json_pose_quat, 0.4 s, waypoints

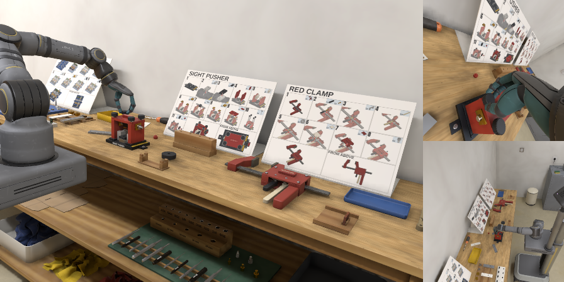R 498 100 116, 0 0 -100, 51 -86 0, 15, tips 8 25 103, 22 51 105, 5 54 105. Base. Camera -444 -924 422, 80 53 -28, 57 -82 7
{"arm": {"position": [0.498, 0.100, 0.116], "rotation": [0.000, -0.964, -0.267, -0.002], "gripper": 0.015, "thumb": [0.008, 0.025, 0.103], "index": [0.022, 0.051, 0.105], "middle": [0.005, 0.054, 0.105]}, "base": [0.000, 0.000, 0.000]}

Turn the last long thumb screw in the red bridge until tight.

{"arm": {"position": [0.498, 0.100, 0.117], "rotation": [-0.001, -0.989, -0.148, -0.003], "gripper": 0.000, "thumb": [0.023, 0.053, 0.091], "index": [0.018, 0.037, 0.099], "middle": [0.005, 0.039, 0.098]}}
